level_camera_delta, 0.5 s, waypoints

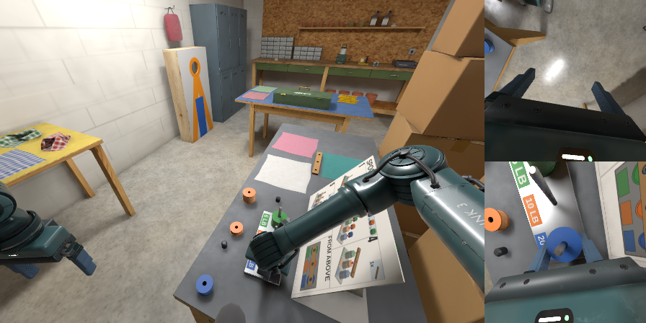R 82 569 280, 14 92 35, 92 1 -40, 54. L -388 417 187, 0 100 0, -100 0 -5, 110. Base. Head -3 35. Camera 1410, 0 58 81, 100 0 0

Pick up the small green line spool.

R500499500500500498526 L500500500 B500500500
